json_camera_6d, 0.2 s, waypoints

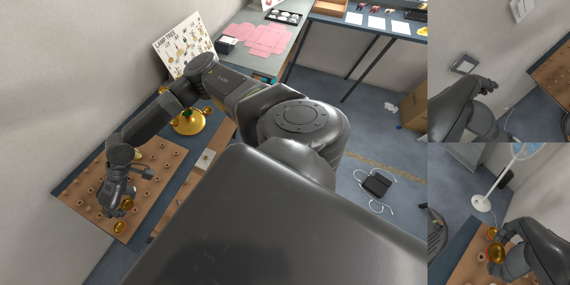R -289 205 580, -1 54 84, -46 75 -49, 35, tips 15 21 124, 24 71 125, 6 71 125, -10 43 56, -22 42 51. L -510 92 126, 21 65 73, 79 33 -52, 96, tips 15 12 123, 21 -106 124, 4 -106 125, -13 -107 122, -28 -104 102. Base. Head -55 57. Camera 698, 0 -54 -84
{"right": {"position": [-0.289, 0.205, 0.580], "rotation": [0.890, 0.386, -0.243, -0.456, 0.746, -0.486], "gripper": 0.035, "thumb": [0.015, 0.021, 0.124], "index": [0.024, 0.071, 0.125], "middle": [0.006, 0.071, 0.125], "ring": [-0.010, 0.043, 0.056], "little": [-0.022, 0.042, 0.051]}, "left": {"position": [-0.510, 0.092, 0.126], "rotation": [0.575, -0.687, 0.445, 0.790, 0.326, -0.519], "gripper": 0.096, "thumb": [0.015, 0.012, 0.123], "index": [0.021, -0.106, 0.124], "middle": [0.004, -0.106, 0.125], "ring": [-0.013, -0.107, 0.122], "little": [-0.028, -0.104, 0.102]}, "base": [0.000, 0.000, 0.000], "head": [-0.958, 0.994]}

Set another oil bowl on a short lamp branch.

{"right": {"position": [-0.275, 0.174, 0.578], "rotation": [0.882, 0.399, -0.253, -0.472, 0.739, -0.480], "gripper": 0.020, "thumb": [0.015, 0.036, 0.121], "index": [0.023, 0.064, 0.123], "middle": [0.006, 0.063, 0.123], "ring": [-0.010, 0.044, 0.055], "little": [-0.021, 0.041, 0.052]}, "left": {"position": [-0.509, 0.092, 0.126], "rotation": [0.575, -0.687, 0.444, 0.790, 0.326, -0.519], "gripper": 0.096, "thumb": [0.015, 0.012, 0.123], "index": [0.021, -0.106, 0.124], "middle": [0.004, -0.106, 0.125], "ring": [-0.013, -0.107, 0.122], "little": [-0.028, -0.104, 0.102]}, "base": [0.000, 0.000, 0.000], "head": [-0.958, 0.994]}
